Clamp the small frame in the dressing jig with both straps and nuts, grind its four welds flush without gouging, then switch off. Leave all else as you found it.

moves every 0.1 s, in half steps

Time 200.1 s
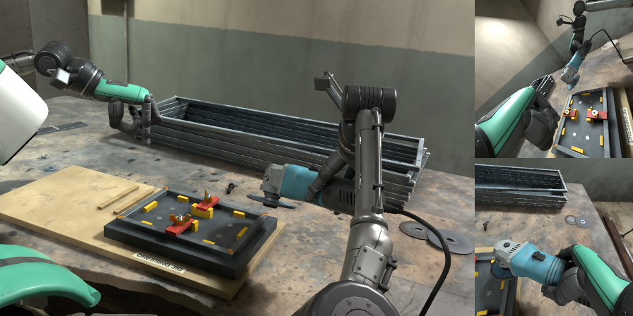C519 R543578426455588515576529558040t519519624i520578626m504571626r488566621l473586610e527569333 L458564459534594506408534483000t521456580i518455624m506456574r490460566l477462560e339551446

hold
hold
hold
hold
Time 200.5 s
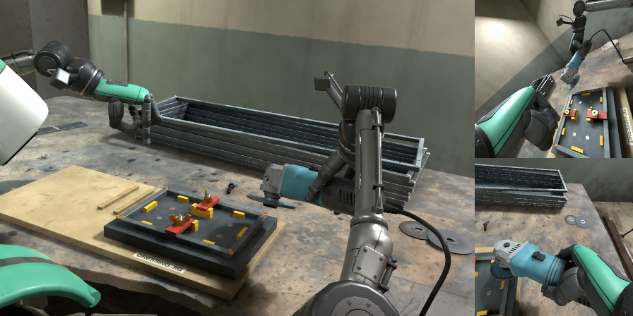C519 R543578426455588515576529558040t519519624i520578626m504571626r488566621l473586610e527569333 L458564459534594506408534483000t521456580i518455624m506456574r490460566l477462560e339551446

hold
hold
hold
hold
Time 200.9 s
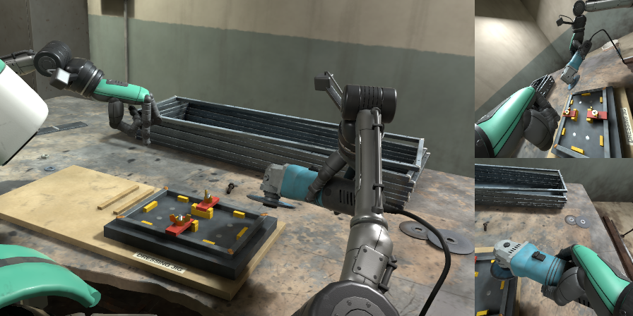C519 R543578426455588515576529558040t519519624i520578626m504571626r488566621l473586610e527569333 L458564459534594506408534483000t521456580i518455624m506456574r490460566l477462560e339551446

hold
hold
hold
hold
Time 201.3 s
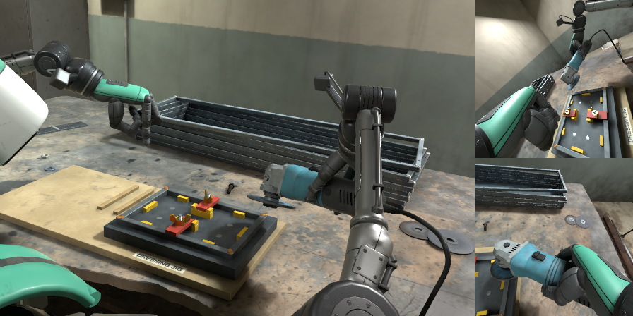C519 R543578426455588515576529558040t519519624i520578626m504571626r488566621l473586610e527569333 L458564459534594506408534483000t521456580i518455624m506456574r490460566l477462560e339551446

hold
hold
hold
hold
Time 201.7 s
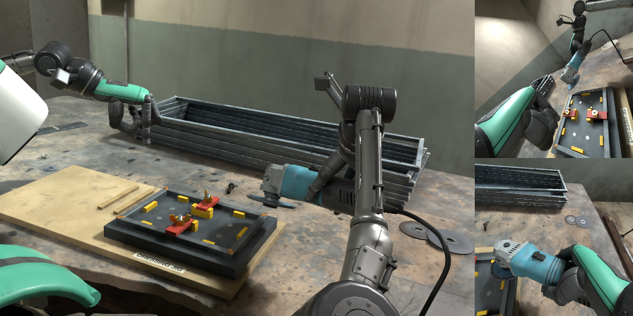C519 R543578426455588515576529558040t519519624i520578626m504571626r488566621l473586610e527569333 L458564459534594506408534483000t521456580i518455624m506456574r490460566l477462560e339551446

hold
hold
hold
hold
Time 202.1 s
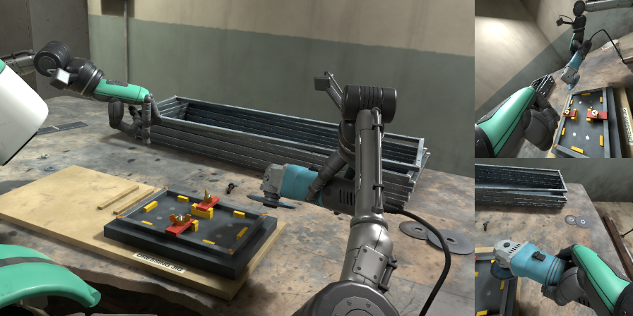C519 R543578426455588515576529558040t519519624i520578626m504571626r488566621l473586610e527569333 L458564459534594506408534483000t521456580i518455624m506456574r490460566l477462560e339551446

hold
hold
hold
hold
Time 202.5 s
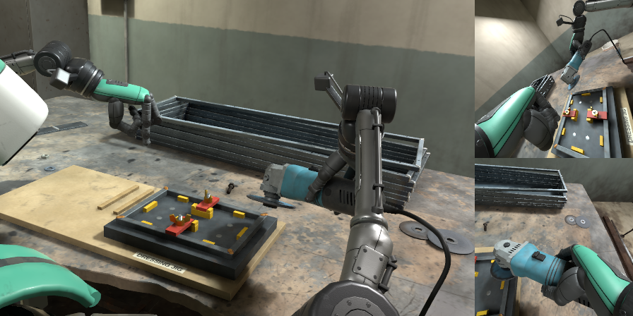C519 R543578426455588515576529558040t519519624i520578626m504571626r488566621l473586610e527569333 L458564459534594506408534483000t521456580i518455624m506456574r490460566l477462560e339551446

hold
hold
hold
hold
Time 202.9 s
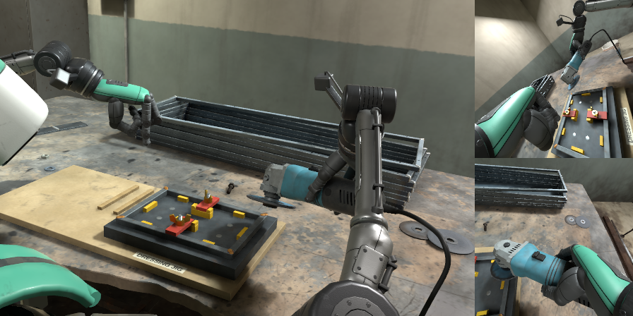C519 R543578426455588515576529558040t519519624i520578626m504571626r488566621l473586610e527569333 L458564459534594506408534483000t521456580i518455624m506456574r490460566l477462560e339551446

hold
hold
hold
hold
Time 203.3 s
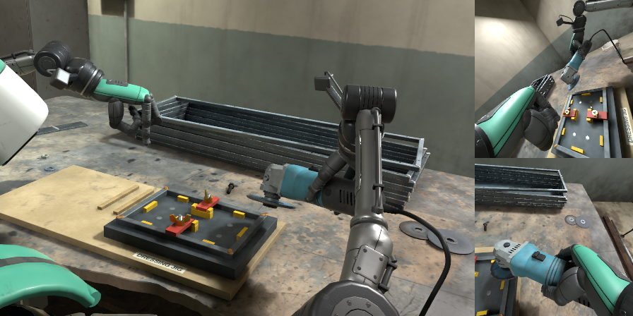C519 R543578426455588515576529558040t519519624i520578626m504571626r488566621l473586610e527569333 L458564459534594506408534483000t521456580i518455624m506456574r490460566l477462560e339551446

hold
hold
hold
hold
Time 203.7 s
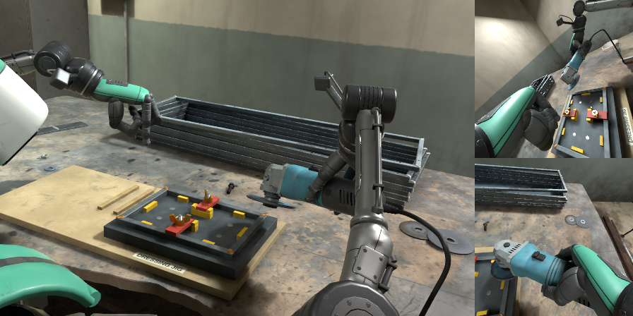C519 R543578426455588515576529558040t519519624i520578626m504571626r488566621l473586610e527569333 L458564459534594506408534483000t521456580i518455624m506456574r490460566l477462560e339551446

hold
hold
hold
hold
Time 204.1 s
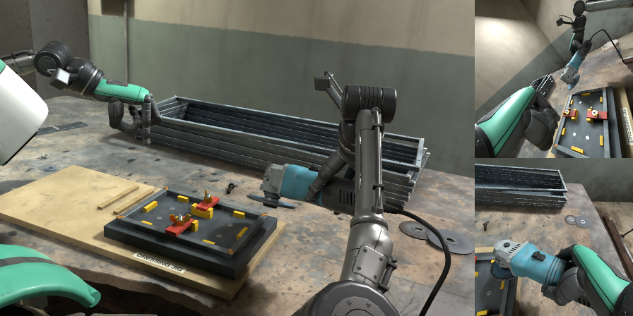C519 R543578426455588515576529558040t519519624i520578626m504571626r488566621l473586610e527569333 L458564459534594506408534483000t521456580i518455624m506456574r490460566l477462560e339551446

hold
hold
hold
hold
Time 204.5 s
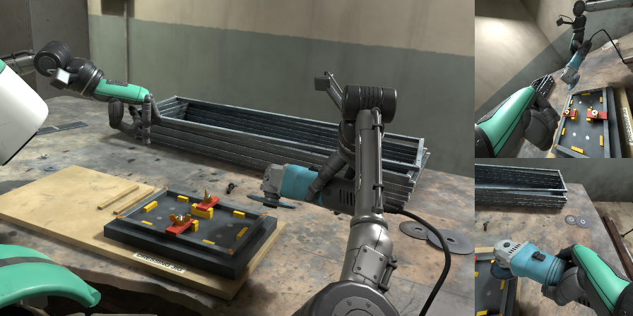C519 R543578426455588515576529558040t519519624i520578626m504571626r488566621l473586610e527569333 L458564459534594506408534483000t521456580i518455624m506456574r490460566l477462560e339551446

hold
hold
hold
R486500502507498502500
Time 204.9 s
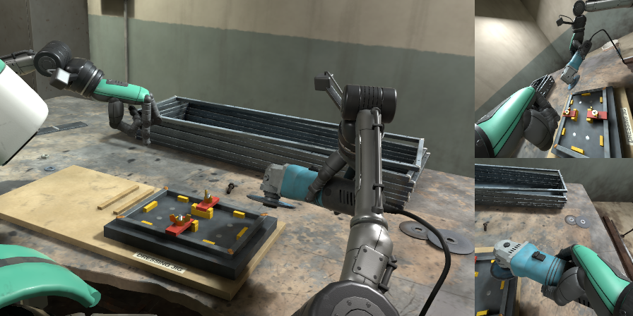C519 R543578426455588515576529558040t519519624i520578626m504571626r488566621l473586610e527569333 L458564459534594506408534483000t521456580i518455624m506456574r490460566l477462560e339551446

R475514505507496502500e502512487
R473520505507496502500e504516486
R479514503507496502500e502514487
R487508500e502512493
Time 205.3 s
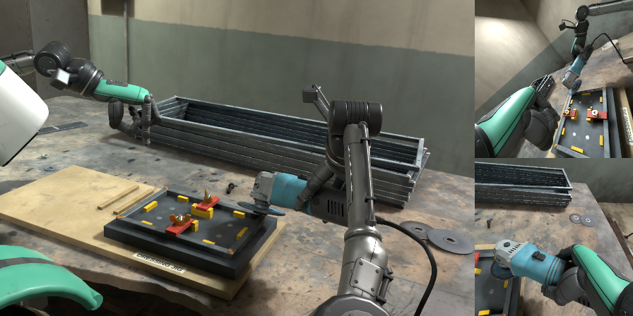C519 R539584428455588515575528560040t519519624i520579626m504571626r488566621l473586610e527572331 L458564459534594506408534483000t521456580i518455624m506456574r490460566l477462560e339551446

R493502498e502506493
R499498496e502504496
R499494496e500502494
R500490497e500500497
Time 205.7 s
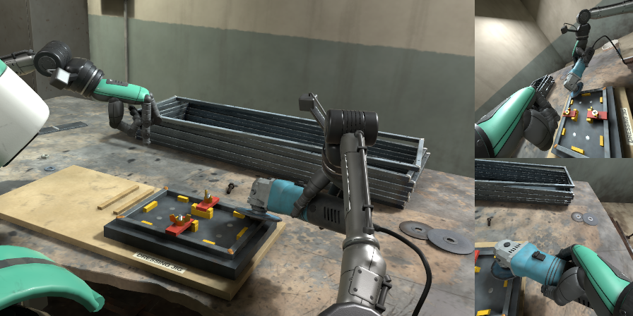C519 R538586428455588515574528561040t520519624i520579626m504571626r488566621l473586610e527573330 L458564459534594506408534483000t521456580i518455624m506456574r490460566l477462560e339551446

R497490497504500502500
R497490497503500500500
R499490496499500498500
R500488497497500500500
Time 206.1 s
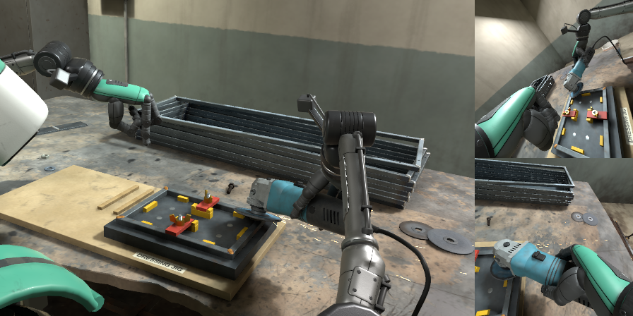C519 R538587428455588514575528560040t519519624i520579626m504571626r488566621l473586610e527573330 L458564459534594506408534483000t521456580i518455624m506456574r490460566l477462560e339551446

R500488497497500500500
R499490496496500498500
R499490496496500498500
R500490497496500498500
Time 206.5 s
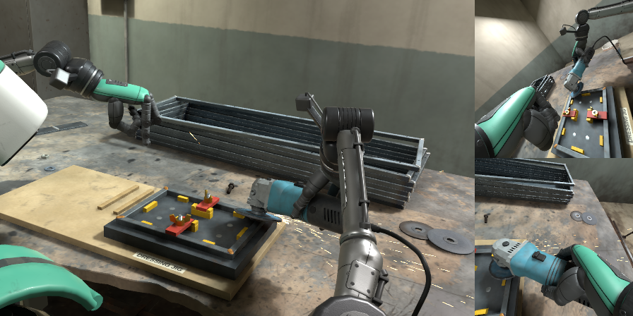C519 R538587428456589512575529559040t519519624i520578626m504570626r488566621l472586610e527573332 L458564459534594506408534483000t521456580i518455624m506456574r490460566l477462560e339551446

hold
R500490497499500498500
R500490497
R502488499
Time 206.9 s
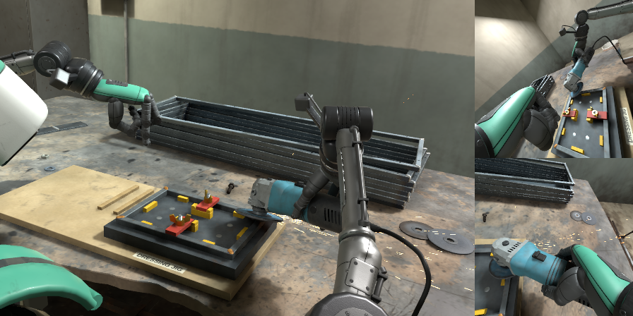C519 R538587428457590510575529559039t519520624i521578626m504570626r488566621l472586610e527572332 L458564459534594506408534483000t521456580i518455624m506456574r490460566l477462560e339551446

hold
hold
Rt502544481r500496499l502499500
hold
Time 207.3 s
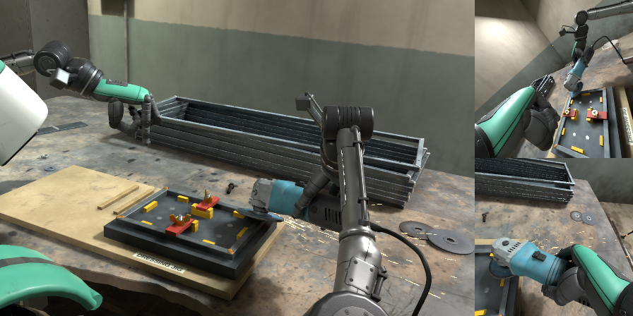C519 R539587428457590510575529559039t519520624i521578626m504570626r488566621l472586610e527572333 L458564459534594506408534483000t521456580i518455624m506456574r490460566l477462560e339551446

hold
hold
Rr500498500
hold
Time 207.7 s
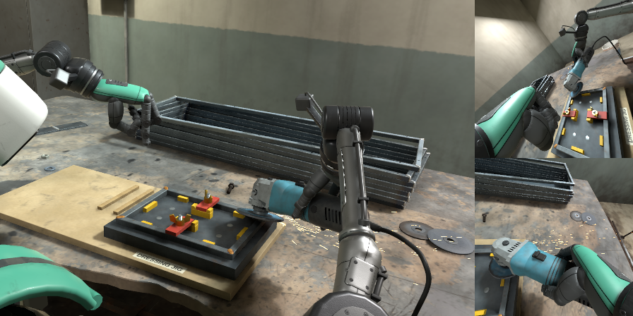C519 R539587428457590510575529559039t520520624i521578626m504570626r487566621l473586610e527572333 L458564459534594506408534483000t521456580i518455624m506456574r490460566l477462560e339551446

hold
Rr500500499
hold
hold
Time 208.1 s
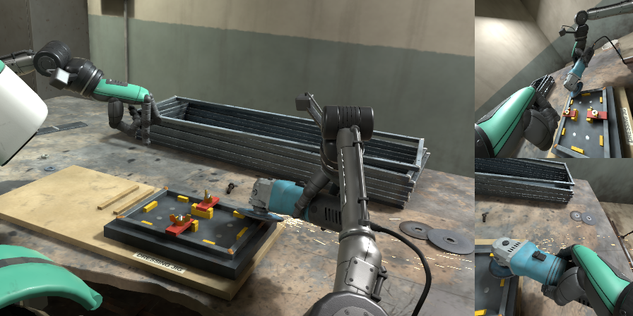C519 R539587428457590510575529559039t520520624i521578626m504570626r487566621l473586610e527572333 L458564459534594506408534483000t521456580i518455624m506456574r490460566l477462560e339551446

Rr501494499
R497490497
R493490495499500498500
R492490494r500501500
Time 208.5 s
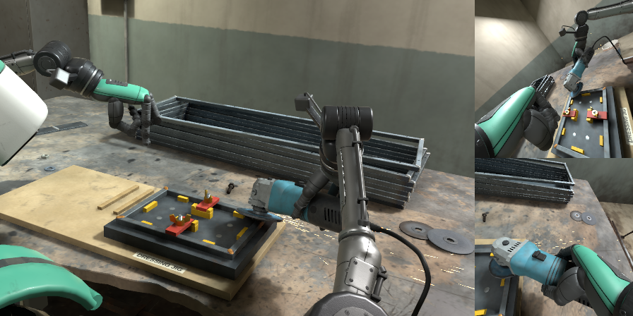C519 R538587428457590510575529559039t520520624i521578626m504570626r488565621l473586610e527572332 L458564459534594506408534483000t521456580i518455624m506456574r490460566l477462560e339551446

R494488492
R495490494
R495490494r500496499
Rr500495498
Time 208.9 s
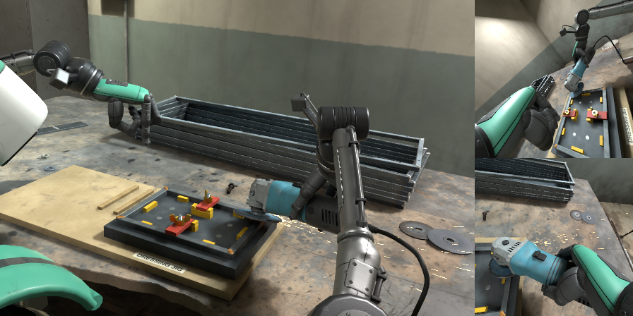C519 R537587427458590510575529559038t520521624i521578626m504570626r488566621l473586610e527573332 L458564459534594506408534483000t521456580i518455624m506456574r490460566l477462560e339551446

R496488495
Rr501498499l500498500
hold
Rr501497499
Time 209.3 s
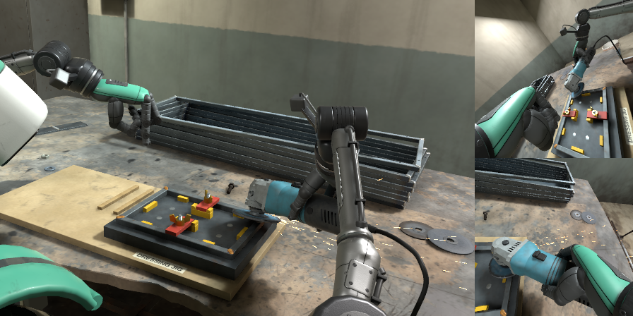C519 R537587427458590510575529559038t520521624i521578626m504570626r488566621l473585610e527573331 L458564459534594506408534483000t521456580i518455624m506456574r490460566l477462560e339551446

Ri499470492r500495499
hold
hold
Rt502543482r501498499l501498500
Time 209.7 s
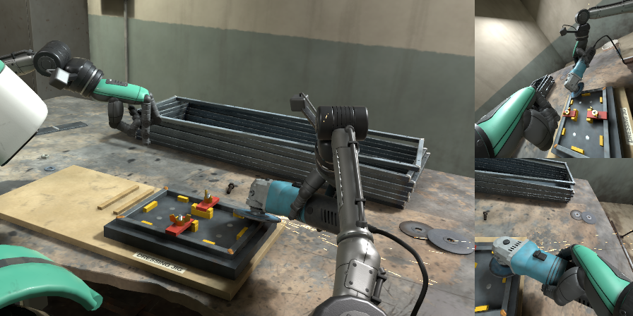C519 R537587427458590510575529559038t520521624i519578626m504570626r487565621l473585610e527573331 L458564459534594506408534483000t521456580i518455624m506456574r490460566l477462560e339551446

hold
hold
Rr500495499l500499500
R502490499
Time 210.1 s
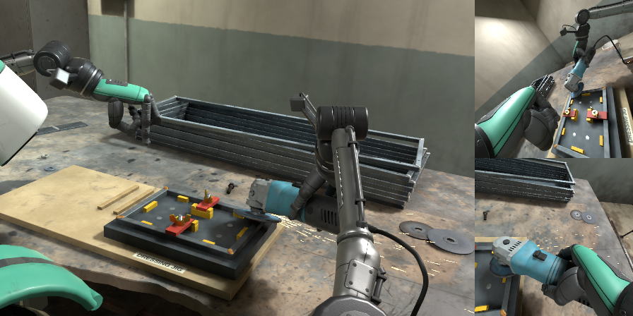C519 R537587427458590510575529559038t520521624i519578626m504570626r488566621l473583609e527573331 L458564459534594506408534483000t521456580i518455624m506456574r490460566l477462560e339551446

R503488500
R504488502r501498499l500499500
R504488502
R506490500
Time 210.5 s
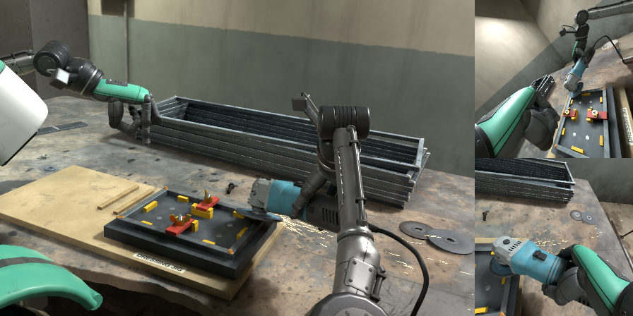C519 R537587428457590510575529559038t520521624i519578626m504570626r488566621l473582609e527572332 L458564459534594506408534483000t521456580i518455624m506456574r490460566l477462560e339551446

R504488499500500500500r500495499
R502488499
hold
R499490498r501499499l500499500
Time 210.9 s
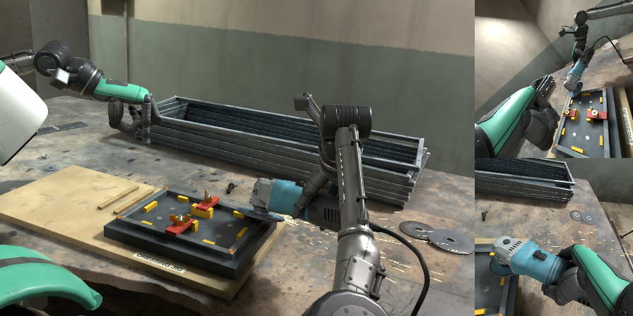C519 R538587428457590509575530559038t520521624i519578626m504570626r487565621l473582609e527572333 L458564459534594506408534483000t521456580i518455624m506456574r490460566l477462560e339551446

hold
hold
Rr500494498
hold
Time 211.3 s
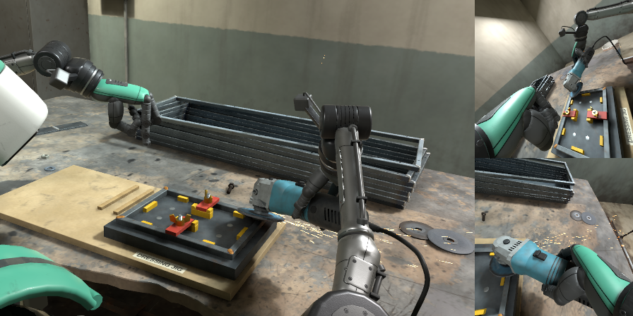C519 R538587428457590509575529559037t520522624i519578625m504570626r488566621l473581609e527572333 L458564459534594506408534483000t521456580i518455624m506456574r490460566l477462560e339551446

hold
hold
Rr501496499
hold
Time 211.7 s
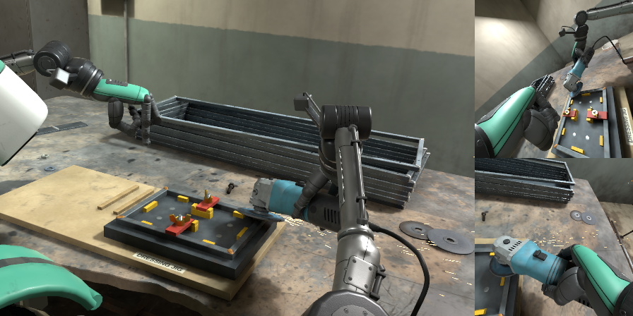C519 R538587428457590509575529559037t520522624i519578625m504570626r487565621l473581609e527572333 L458564459534594506408534483000t521456580i518455624m506456574r490460566l477462560e339551446

hold
hold
hold
R497488497
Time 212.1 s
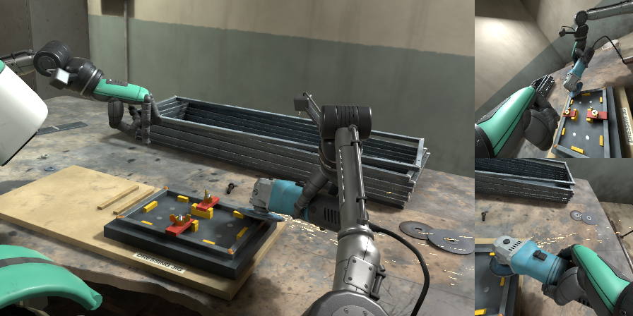C519 R538587428457590509575530559037t520522624i519578625m504570626r488565621l473581609e527572333 L458564459534594506408534483000t521456580i518455624m506456574r490460566l477462560e339551446

R495488494
R494488492499500498500
R492490491
R492490491
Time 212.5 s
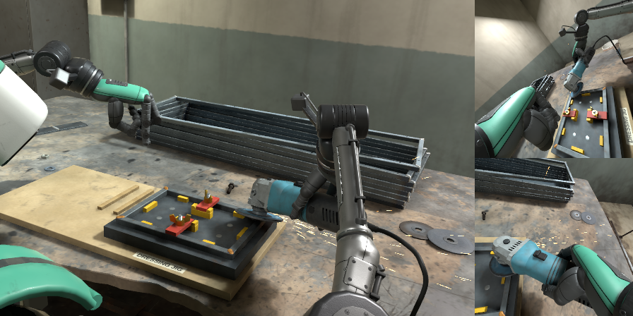C519 R537587427458590509576529559037t520522624i519578625m504570626r488565621l473581609e527572332 L458564459534594506408534483000t521456580i518455624m506456574r490460566l477462560e339551446

R494490492
R495492494
hold
R497490497
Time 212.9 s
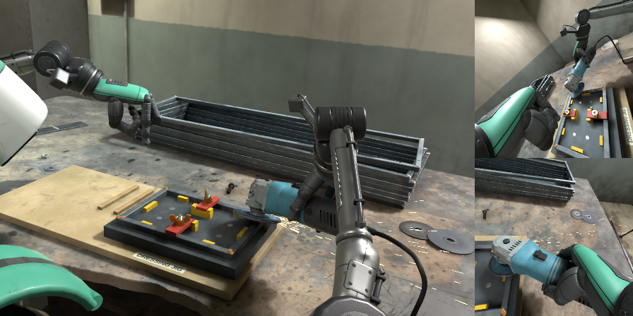C519 R536587426458590509575529559037t520522624i519578625m504570626r488565621l473581609e527573331 L458564459534594506408534483000t521456580i518455624m506456574r490460566l477462560e339551446

R499488498497500500500
hold
hold
R499490496499500498500
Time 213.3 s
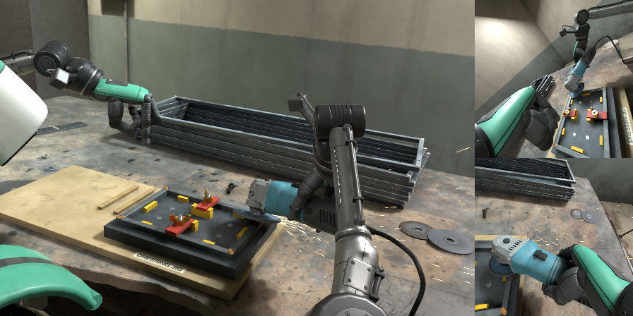C519 R536587427458590508575530558037t520522624i519578625m504570626r488566621l473581609e527572332 L458564459534594506408534483000t521456580i518455624m506456574r490460566l477462560e339551446

hold
hold
hold
hold
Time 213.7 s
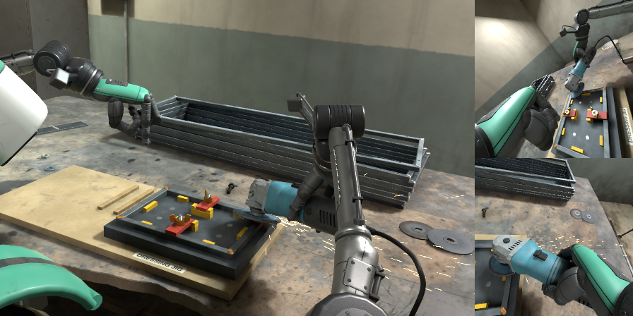C519 R536587426458591507575530558037t520522624i519578625m504570626r488566621l473581609e527572332 L458564459534594506408534483000t521456580i518455624m506456574r490460566l477462560e339551446

hold
hold
Rt501542482m500486494l501499500
R500490500
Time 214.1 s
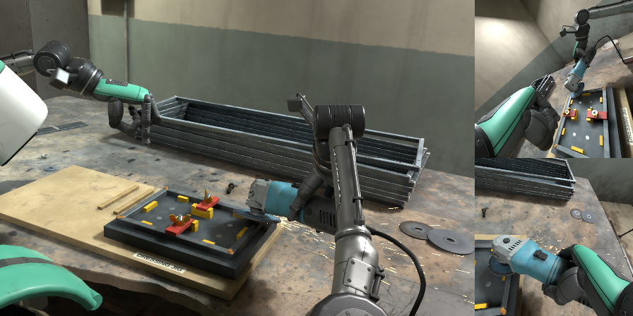C519 R536587426458591507575530558037t520522624i519578625m504570626r488566621l473581609e527572332 L458564459534594506408534483000t521456580i518455624m506456574r490460566l477462560e339551446

hold
R503490500499500498500
R506488500
R506488500
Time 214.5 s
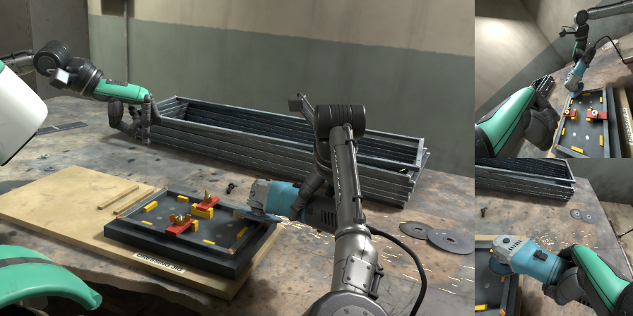C519 R537587427459591507576530558037t519522624i519578625m503570625r488566621l473581609e527572333 L458564459534594506408534483000t521456580i518455624m506456574r490460566l477462560e339551446

R504490502
hold
R502488499
hold
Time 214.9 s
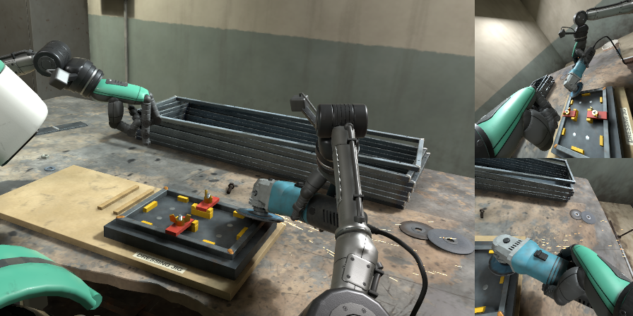C519 R538587427459591507576530558037t519522624i519578625m503570625r488566621l473581609e527572333 L458564459534594506408534483000t521456580i518455624m506456574r490460566l477462560e339551446

R499488498
hold
R499490498
Rl499499500
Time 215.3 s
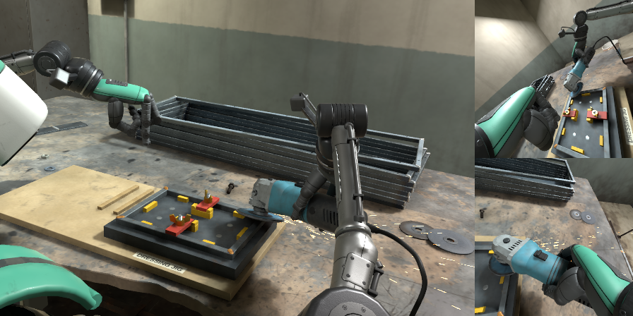C519 R538587428459591507576530558037t519522624i519578625m503570625r488566621l473581609e527572334 L458564459534594506408534483000t521456580i518455624m506456574r490460566l477462560e339551446

hold
R500490497
hold
R500490497
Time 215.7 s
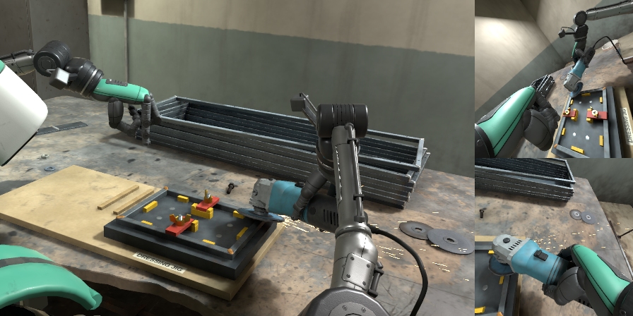C519 R538587428459591507576530558036t519522624i519578625m503570625r488566621l472580609e527572334 L458564459534594506408534483000t521456580i518455624m506456574r490460566l477462560e339551446

hold
hold
R499490498
hold
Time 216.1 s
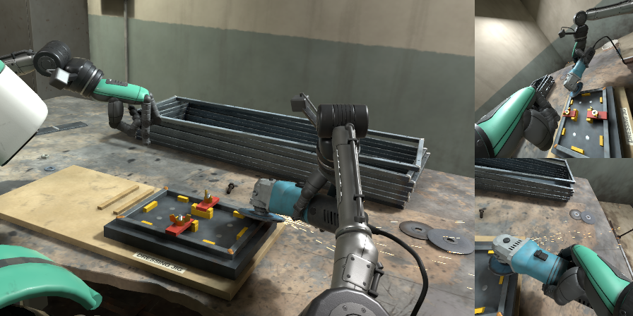C519 R538587428459591507576530558036t519522624i519578625m503570625r488566621l472580609e527572334 L458564459534594506408534483000t521456580i518455624m506456574r490460566l477462560e339551446

hold
hold
hold
hold
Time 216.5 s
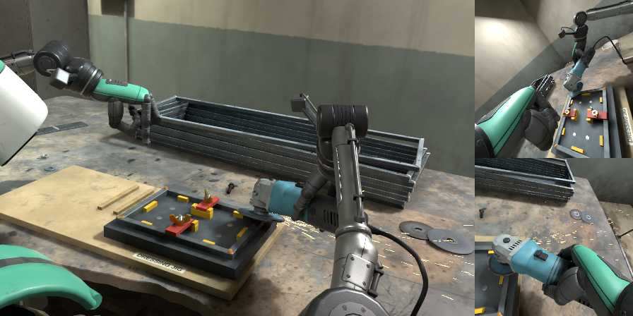C519 R538588428459591507576530558036t519522624i519578625m503570625r488566621l472580609e527572334 L458564459534594506408534483000t521456580i518455624m506456574r490460566l477462560e339551446

Rr500495498l501499500
hold
hold
R497490497r501494498l500499500
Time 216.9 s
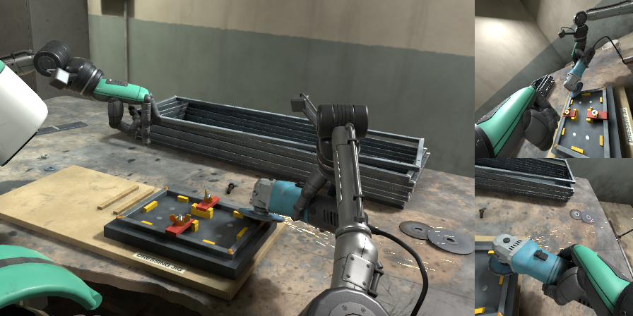C519 R538587428459591507576530558036t519522624i519578625m503570625r487566621l473580609e527572334 L458564459534594506408534483000t521456580i518455624m506456574r490460566l477462560e339551446

R496490495
R494490492
R494488492497500500500
R494490492
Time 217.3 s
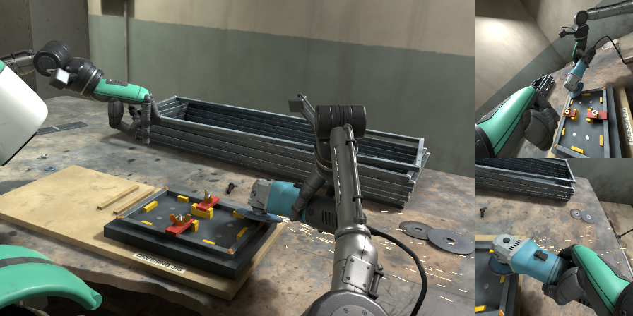C519 R537587427459591506576530558036t519522624i519578625m503570625r488566621l472579609e527572333 L458564459534594506408534483000t521456580i518455624m506456574r490460566l477462560e339551446

R495490494
R495490494
hold
hold
